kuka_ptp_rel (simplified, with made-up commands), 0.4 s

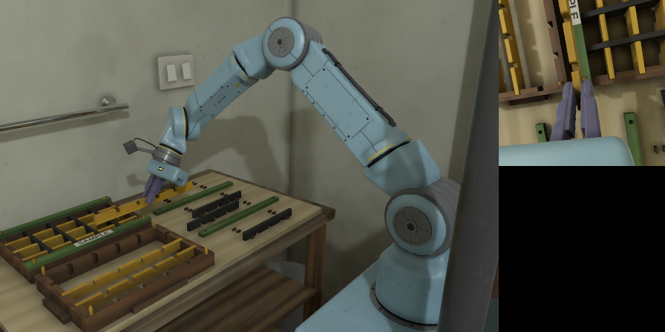R joints 4 44 18 89 20 56 59, 625 189 104, 0 61 -79, 100 1 0, 7. Torso joints 520. Base. Camera -173 700 500, 64 -69 -33, -73 -68 -1

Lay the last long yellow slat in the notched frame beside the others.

PTP_REL {A1 -6.44, A2 -2.72, A3 3.17, A4 6.94, A5 5.69, A6 -10.93, A7 7.10}
GRIP(0.0)
